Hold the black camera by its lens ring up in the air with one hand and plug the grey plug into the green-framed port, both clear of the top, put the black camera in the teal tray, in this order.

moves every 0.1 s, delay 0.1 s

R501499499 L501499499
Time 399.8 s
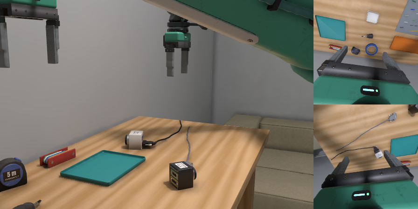C512 R516528516501600500458500409110e606485540 L441513405501600500459501409110e472470317

R501500498500503500500 L504501500500499500500
R501502496500509500496 L508504502500498501496
R502507493499519500500 L516510506500496502500
R503511490498530500497 L524516510499493502496
R504514489498539500500 L531520513499491502500
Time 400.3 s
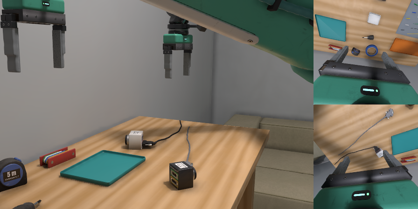C512 R517531513501600499436499423103e606486540 L447517408499600500464499407103e472470318

R504516488498543500496e500501500 L534522514499491503496
R504517487497545499500e501500500 L536523515499490503500
R504516486497546499497e499502500 L536523515499490503497
R504517486497546498500e500504501 L536523515500490503500
R504517486497546498497e500504501 L536523515500490503497
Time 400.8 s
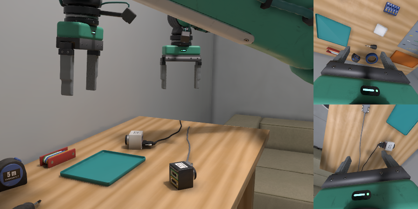C512 R518540507500600494400499493096e607487540 L465529417493600497482496402096e471470324

R504517486497545497500e500503501 L536523514500490503500
R504516486497545497496e498502500 L535523514500490504496
R504517486497546497500e499503500 L536523515500490504500e502497529
R504516486497545497497e500504501 L536523515500490503497
R504517486496545496500e497503500 L535523515500490503500
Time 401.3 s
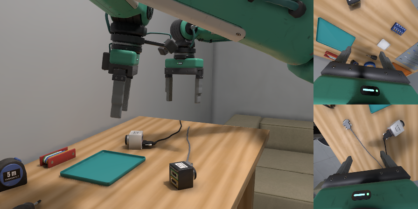C512 R520549500499599490427506568086e608488541 L483542425488599494500494400086e472468338

R503517486496546495497 L535524515501490503497
R503516486497545495500 L535523515501490504500
R504517486497546495496 L536523515501490504497
R504517486496545494500e497501500 L536523515501490504500
R504517486496546494497 L536523515501490504496
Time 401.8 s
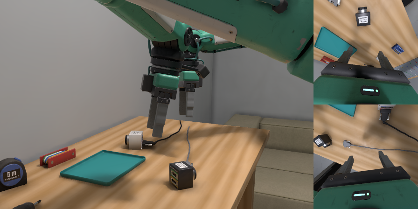C512 R522559494498599485501515599079e607490541 L502555434482598492519496402080e475470357

R503516486496545493500 L536523515501491504500
R504517486496544493497 L535523514501491503497e515507541
R504516486496543493500 L534522514501491503500
R503515487497542493500 L532520514501491504500
R503512490497534494500e496502500 L526517511501493503500
